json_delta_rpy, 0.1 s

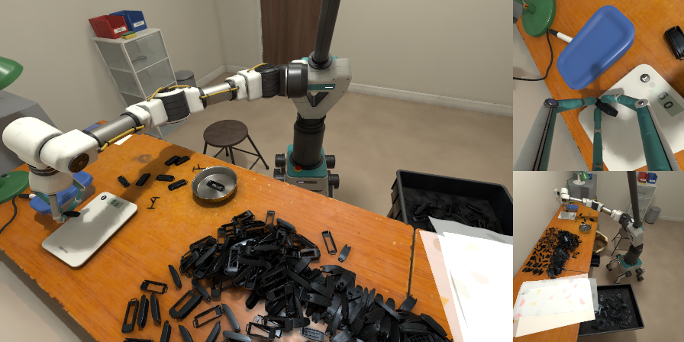R 726 -766 805, -1 -42 -91, 2 91 -42, 15, tips 0 -12 198, 12 5 199, -15 6 199. Base. Camera 1072 -126 1331, -71 -12 -69, -10 99 -7

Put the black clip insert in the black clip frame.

{"arm": {"grip": 0.00}}
